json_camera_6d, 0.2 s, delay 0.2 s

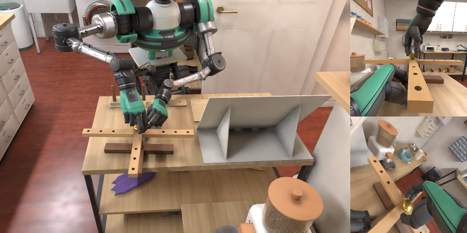R -130 32 1000, -5 79 61, 44 57 -70, 41, tips 14 19 124, 24 74 125, 6 75 125, -10 41 63, -22 39 57. L -125 40 1132, -56 82 -7, -34 -16 93, 4, tips 16 -38 124, 24 -57 126, 6 -57 125, -10 -40 66, -22 -39 60. Base. Camera 757, 3 -80 -61
{"right": {"position": [-0.130, 0.032, 1.000], "rotation": [0.898, -0.237, 0.370, 0.437, 0.569, -0.697], "gripper": 0.041, "thumb": [0.014, 0.019, 0.124], "index": [0.024, 0.074, 0.125], "middle": [0.006, 0.075, 0.125], "ring": [-0.010, 0.041, 0.063], "little": [-0.022, 0.039, 0.057]}, "left": {"position": [-0.125, 0.040, 1.132], "rotation": [-0.751, -0.545, -0.373, -0.344, -0.159, 0.925], "gripper": 0.004, "thumb": [0.016, -0.038, 0.124], "index": [0.024, -0.057, 0.126], "middle": [0.006, -0.057, 0.125], "ring": [-0.010, -0.040, 0.066], "little": [-0.022, -0.039, 0.060]}, "base": [0.000, 0.000, 0.000]}

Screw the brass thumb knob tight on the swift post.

{"right": {"position": [-0.133, 0.033, 0.999], "rotation": [0.388, -0.552, 0.738, 0.921, 0.262, -0.289], "gripper": 0.041, "thumb": [0.015, 0.019, 0.124], "index": [0.024, 0.074, 0.125], "middle": [0.006, 0.075, 0.125], "ring": [-0.010, 0.041, 0.065], "little": [-0.021, 0.040, 0.058]}, "left": {"position": [-0.124, 0.045, 1.136], "rotation": [-0.755, -0.538, -0.376, -0.343, -0.164, 0.925], "gripper": 0.016, "thumb": [0.009, -0.026, 0.126], "index": [0.024, -0.057, 0.126], "middle": [0.006, -0.057, 0.126], "ring": [-0.010, -0.040, 0.066], "little": [-0.021, -0.039, 0.059]}, "base": [0.000, 0.000, 0.000]}
